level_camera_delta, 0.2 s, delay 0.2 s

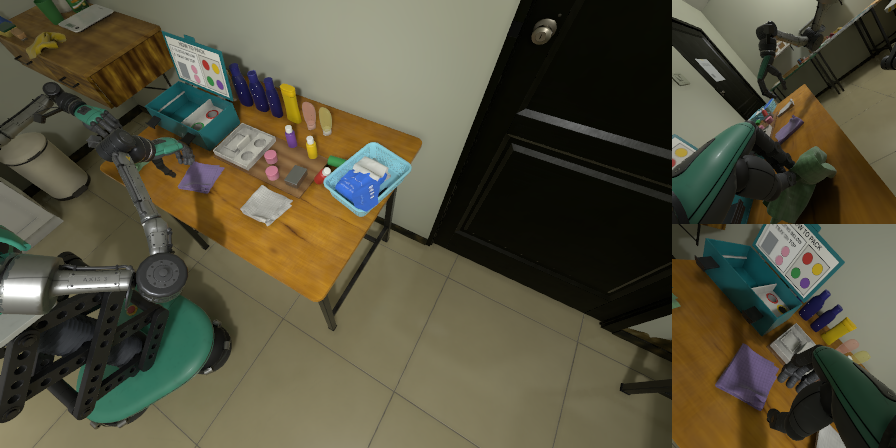R -527 675 626, 0 100 1, 28 -1 96, 36, tips 15 21 124, 21 72 125, 4 73 125, -13 72 122, -27 75 109. L -834 727 811, 40 89 -22, -79 45 42, 0, tips 15 -37 125, 22 -52 126, 4 -52 125, -13 -47 122, -28 -49 109. Base. Camera 1528, -6 86 51, 100 7 0

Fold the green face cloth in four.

R500500500500500500501t500500500m500501500r500500500l500500500 L498501501500500499500t505462481i496522490m501510494r500500500l500500500 B500500500
